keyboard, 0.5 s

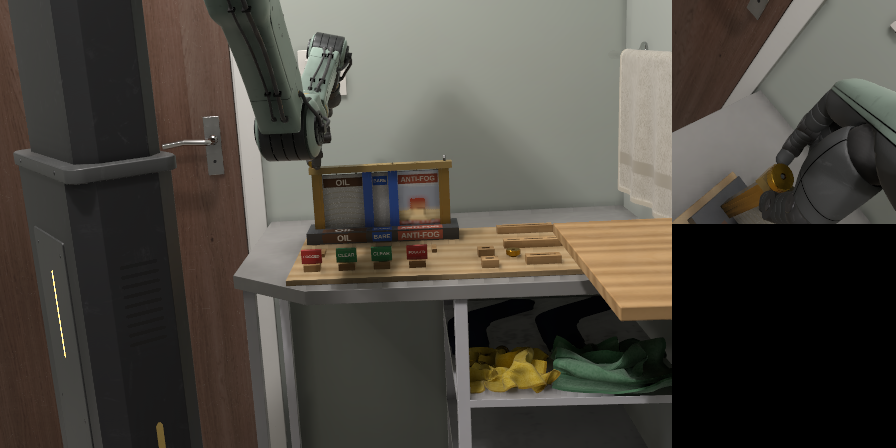R -66 248 1713, 1 100 1, -26 -1 97, 17, tips 20 30 148, 21 79 151, 8 53 85, -13 50 75. Base. Camera 444, -2 23 97, 100 7 0

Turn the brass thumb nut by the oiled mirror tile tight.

> r9 x1 thumb 0 1 1 index 0 1 0 middle 0 -1 3 ring 0 -1 4
